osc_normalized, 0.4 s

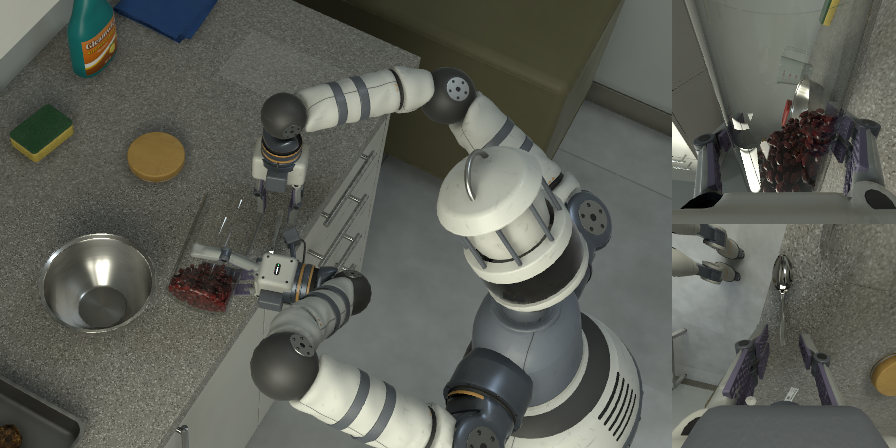R 471 -57 69, 0 0 -100, 94 34 0, 40. L 498 136 126, 96 29 -2, 4 -20 -98, 97. Camera -9 906 1588, 21 -53 -82, -88 -47 8

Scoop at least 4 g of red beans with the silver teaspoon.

[-0.001, -0.005, -0.026, 0.000, 0.000, 0.000, 0.39, 0.000, 0.000, 0.000, 0.000, 0.000, 0.000, -0.43]
